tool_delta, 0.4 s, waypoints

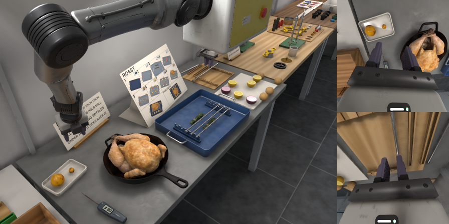R 255 789 1585, 0 100 0, -78 0 62, 20. L -343 646 748, -18 95 25, 82 0 58, 50. Base. Camera 875, 0 60 80, 100 0 0

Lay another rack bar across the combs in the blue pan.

R502514561500500500500 L500499499500500500500 B500500500
